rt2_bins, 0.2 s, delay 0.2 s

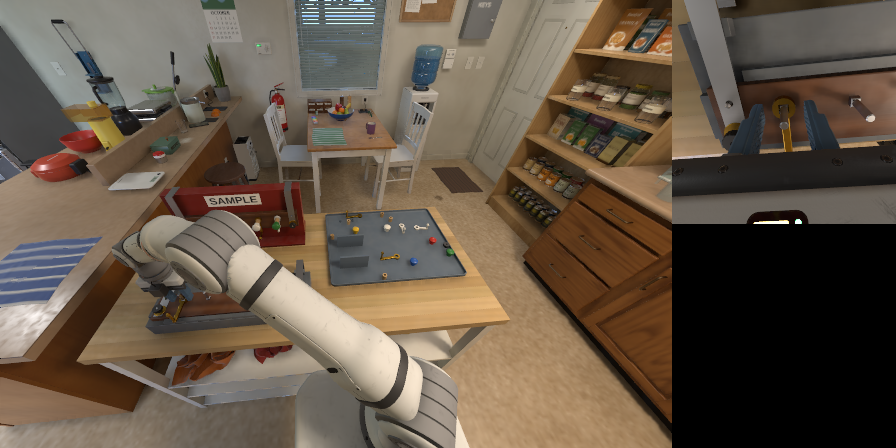R 416 574 96, 1 0 -100, -4 -100 0, 40. Base. Camera 6 141 731, 73 -9 -68, -12 -99 0

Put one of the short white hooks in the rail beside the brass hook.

0 131 120 138 128 128 128 163 128 128 128
